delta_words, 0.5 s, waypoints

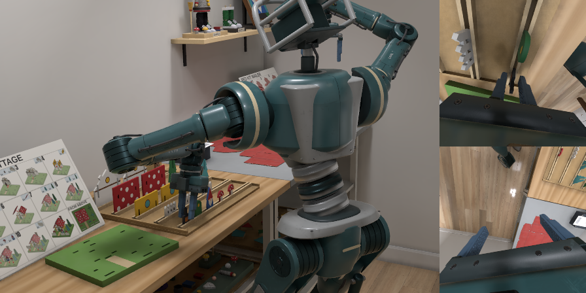R 345 252 2075, 0 100 1, -100 0 7, 110. L -124 664 1689, -12 97 -22, 86 -1 -51, 25. Base. Camera 1510, -1 26 97, 100 3 0

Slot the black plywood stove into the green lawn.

R right 0 tipaway 0 L down 4 near 2 tipaway 0 close 25 B500500500
